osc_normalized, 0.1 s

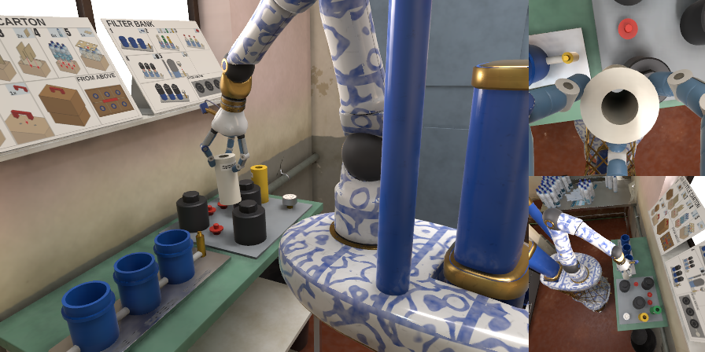R 450 33 256, 31 -1 -95, -40 -91 -12, 52, tips 0 -32 146, 31 19 146, -30 18 146. Base. Camera -276 679 541, 64 -70 -32, -75 -66 -5

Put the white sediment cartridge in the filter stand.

[-0.024, 0.150, 0.008, 0.006, -0.003, 0.086, 0.47, 0.000, 0.000, 0.000, 0.000, 0.000, 0.000, 0.000, 0.000, 0.000, 0.000, 0.000, 0.000]
